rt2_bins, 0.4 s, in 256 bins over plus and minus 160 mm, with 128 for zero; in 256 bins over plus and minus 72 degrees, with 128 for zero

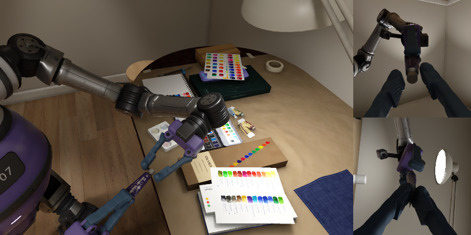R 509 58 231, 30 91 27, -4 -27 96, 2. L 533 135 251, -30 -93 -21, 94 -25 -24, 23. Camera 734 -160 726, -33 66 -67, 90 44 0

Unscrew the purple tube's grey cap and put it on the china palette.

0 128 128 128 128 128 128 255 128 128 128 104 48 119 196
